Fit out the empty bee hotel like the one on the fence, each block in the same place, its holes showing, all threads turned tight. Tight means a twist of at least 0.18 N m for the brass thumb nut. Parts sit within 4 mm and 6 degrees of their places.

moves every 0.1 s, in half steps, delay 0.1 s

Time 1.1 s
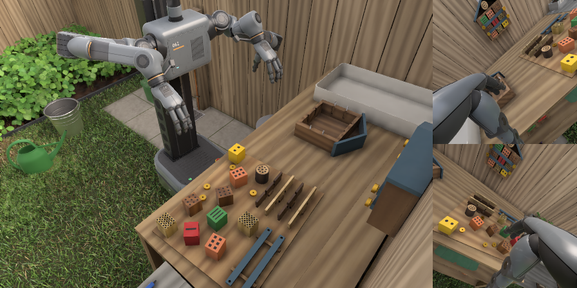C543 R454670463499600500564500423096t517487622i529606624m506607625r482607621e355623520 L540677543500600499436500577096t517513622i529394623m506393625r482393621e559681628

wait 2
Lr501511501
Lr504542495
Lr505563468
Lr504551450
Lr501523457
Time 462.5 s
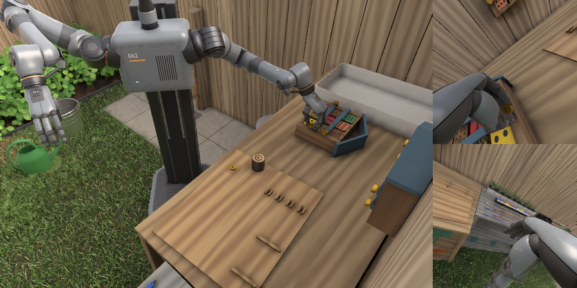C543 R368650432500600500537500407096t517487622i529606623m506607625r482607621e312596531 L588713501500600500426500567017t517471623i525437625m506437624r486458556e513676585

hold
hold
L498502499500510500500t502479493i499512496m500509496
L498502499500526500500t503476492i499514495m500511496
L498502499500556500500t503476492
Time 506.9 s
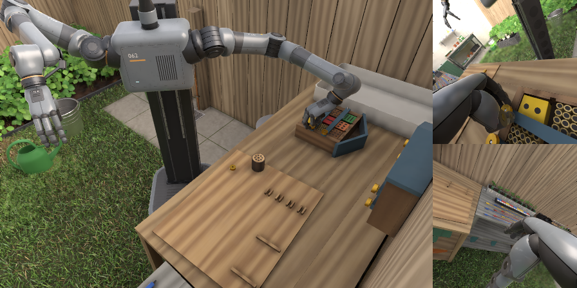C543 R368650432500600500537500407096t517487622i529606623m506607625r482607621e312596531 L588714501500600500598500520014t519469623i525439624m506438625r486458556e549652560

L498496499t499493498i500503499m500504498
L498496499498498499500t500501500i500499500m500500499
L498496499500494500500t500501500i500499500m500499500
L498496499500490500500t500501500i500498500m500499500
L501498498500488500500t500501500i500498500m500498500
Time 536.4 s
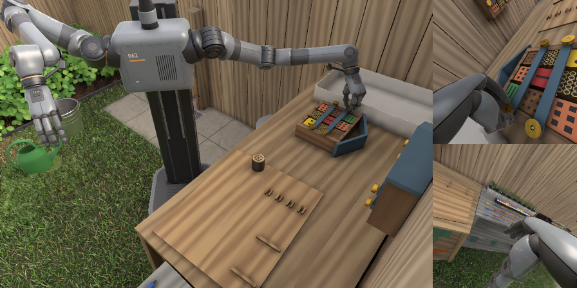C543 R368650432500600500537500407096t517487622i529606623m506607625r482607621e312596531 L634713531500600500481500598016t517471623i525437624m506440624r486457556e545664559

L499500502500546500500
L499498502500540500500
L498498504500524500500
hold
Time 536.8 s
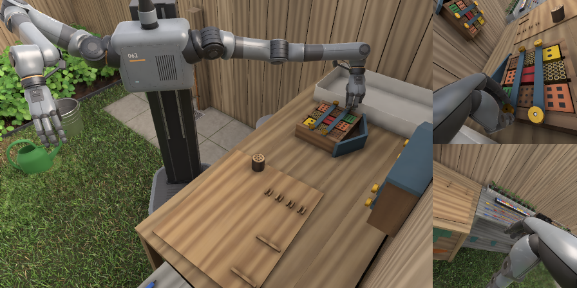C543 R368650431500600500537500407096t517487622i529606623m506607625r482607621e312596531 L634713531500600499509501600016t517471623i525437624m506440624r486457556e553653547

hold
hold
Lt501488497i499507498m500506497
L499500502503496499500t501500500i500501500m500501500
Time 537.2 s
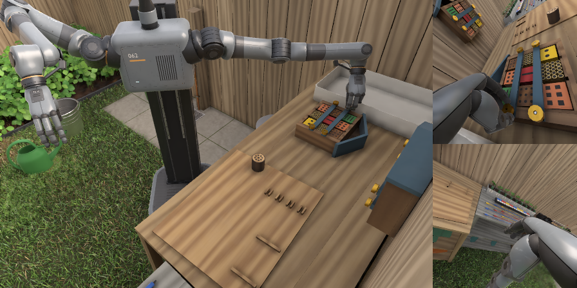C543 R368650432500600500537500407096t517487622i529606623m506607625r482607621e312596531 L634713531500600499510501600016t517471623i525436624m506440624r486457556e554652546

L497500501502488501500t500501500i500499500m500499500
L497502501500476500500t500501500i500498500m500499500
L497504501500458500500t500501500i500498500m500498500
L498502499500440500500t500502500i500497500m500498500
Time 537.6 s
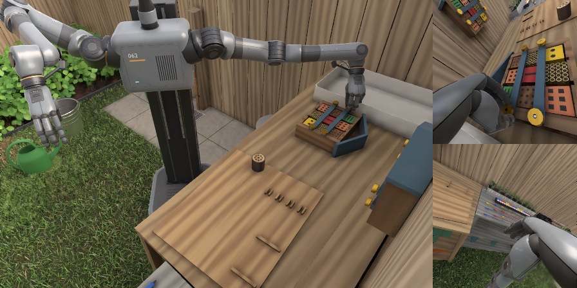C543 R368650432500600500537500407096t517487622i529606623m506607625r482607621e312596531 L634714531500600500497500600021t516473623i525435625m506438625r486457556e550658553

L498500499500428500500t501506500i501494500m500491500r500502504
L498500499500414500500m500490499r500503506
L499500497500404500500t500503500r500503507
L500500496500400500500m500498500r500501506e443558513
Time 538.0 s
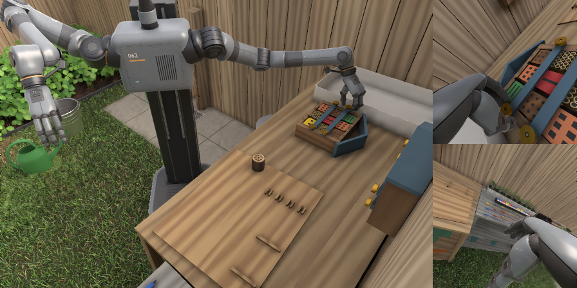C543 R368650432500600500537500407096t517487622i529606623m506607625r482607621e312596531 L634714532500600501435499576034t517479624i526429625m506427624r487460562e534674568

L502500496498400499500r500500504
L502502496498400499500m500502500
L503500499500398500500m500501500r500500501
L503498499502398501500r500500501
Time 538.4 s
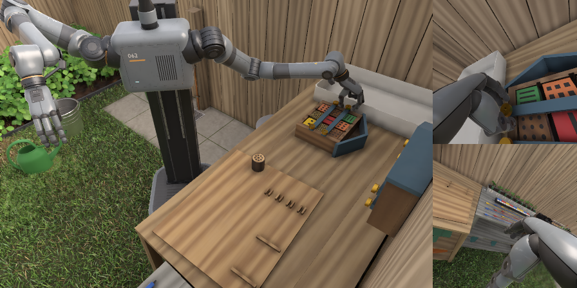C543 R368650432500600500537500407096t517487622i529606623m506607625r482607621e312596531 L634714531500600500401500511034t517479624i526428625m506428624r487460566e527685563

L503500499502398501500
L503500499502398501500
L504500502502400501500
L503500504502398501500
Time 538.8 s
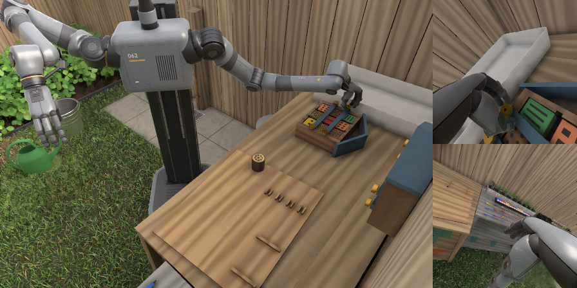C543 R368650432500600500537500407096t517487622i529606623m506607625r482607621e312596531 L634714531500600499419499441034t517478624i526428625m506428624r487460567e531688547

L501498503502398501500
L501498503502398501500
L501498503501402503500
L499498502501412503500
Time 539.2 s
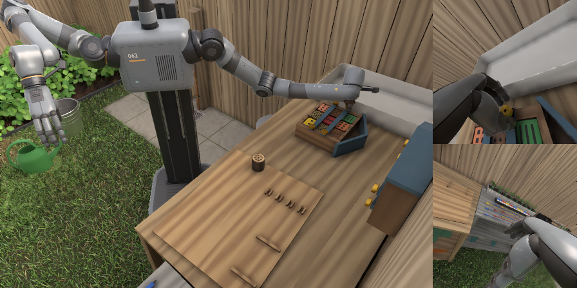C543 R368650432500600500537500407096t517487622i529606623m506607625r482607621e312596531 L634714531501600499481499402034t517478624i526428625m506428624r487460567e542679527

L499498502501426503500e548418444
L498498504502438501500
L499496506502464501500
L499498502500488500500
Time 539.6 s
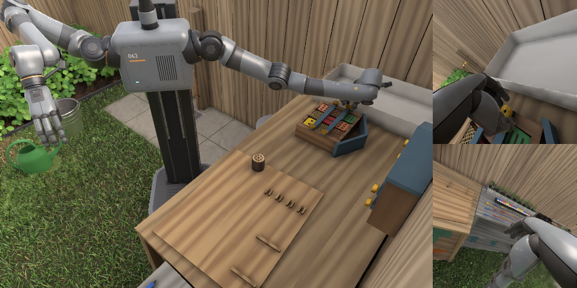C543 R368650432500600500537500407096t517487622i529606623m506607625r482607621e312596531 L634714532500600500525500403034t517478624i526428625m506428624r487460567e550663517

hold
hold
L497502496t500497500i500503500m500503500
L497502492500502500500t500495500i500505500m500505500
